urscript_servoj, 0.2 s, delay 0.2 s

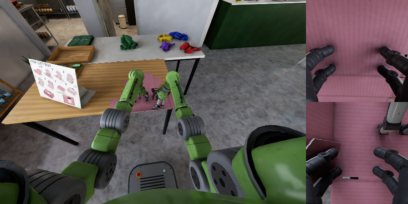R joints -1 2 73 25 66 -122 43, 565 -88 838, 1 40 -92, 100 6 3, 58, tips 18 -38 147, 18 35 147, -18 35 147, -18 -35 146. L joints -17 27 52 16 35 -110 -37, 629 28 819, 8 -1 -100, 0 100 -1, 73, tips 18 44 146, 18 -45 147, -18 -46 147, -18 45 147. Torso joints 638. Base. Camera 101 -9 1477, 59 -7 -80, -12 -99 0
servoj([-0.0193, 0.0432, 1.2722, 0.4339, 1.1513, -2.1365, 0.7591]) # right
rq_move(138) # right
set_thumb([0.018, -0.038, 0.147]) # right
set_index([0.018, 0.035, 0.147]) # right
set_middle([-0.018, 0.035, 0.147]) # right
set_ring([-0.018, -0.035, 0.146]) # right
servoj([-0.3052, 0.4768, 0.9042, 0.2741, 0.6056, -1.9161, -0.6483]) # left
rq_move(107) # left
set_thumb([0.018, 0.044, 0.146]) # left
set_index([0.018, -0.045, 0.147]) # left
set_middle([-0.018, -0.046, 0.147]) # left
set_ring([-0.018, 0.045, 0.147]) # left
set_torso([0.638])
set_base([0.000, 0.000, 0.0000])

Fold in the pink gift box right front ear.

servoj([0.1418, 0.2471, 1.1188, 0.3227, 1.2362, -2.1412, 0.6477]) # right
rq_move(143) # right
set_thumb([0.018, -0.036, 0.147]) # right
set_index([0.018, 0.036, 0.147]) # right
set_middle([-0.018, 0.036, 0.147]) # right
set_ring([-0.018, -0.036, 0.147]) # right
servoj([-0.3095, 0.4370, 0.9676, 0.2758, 0.6119, -1.9537, -0.6191]) # left
rq_move(77) # left
set_thumb([0.018, 0.051, 0.148]) # left
set_index([0.018, -0.053, 0.148]) # left
set_ring([-0.018, 0.046, 0.147]) # left
set_torso([0.637])
set_base([0.000, 0.000, -0.0001])
